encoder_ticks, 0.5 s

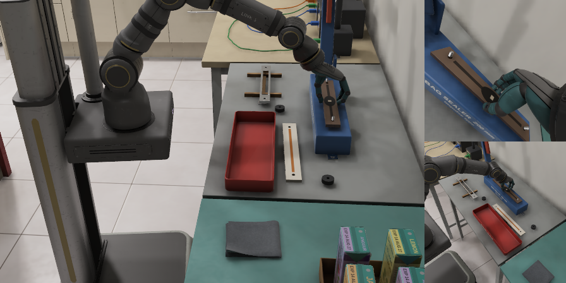R joints 4 29 -8 86 11 28 -10, 612 -78 72, 0 0 -100, 99 -13 0, 31, tips 13 18 104, 17 61 105, 3 61 105. Torso joints 449. Base. Camera 307 -1333 729, -1 85 -52, 100 -1 -4
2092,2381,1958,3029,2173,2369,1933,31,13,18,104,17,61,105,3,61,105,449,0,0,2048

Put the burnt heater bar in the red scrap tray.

2091,2375,1956,3024,2171,2380,1935,16,15,37,99,17,48,102,3,54,103,449,0,0,2048
